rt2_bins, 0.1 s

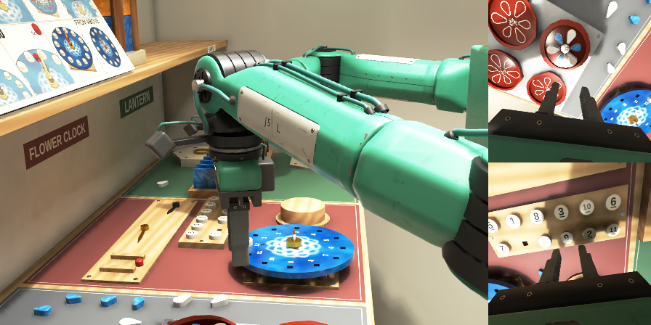R 594 -92 49, -1 0 -100, 0 -100 0, 30. L 508 351 137, 0 0 -100, 28 -96 0, 36. Base. Camera 381 1021 435, 17 -95 -26, -99 -16 -3

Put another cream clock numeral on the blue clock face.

0 132 112 126 128 128 128 185 128 128 128 128 128 128 171 128 128 128
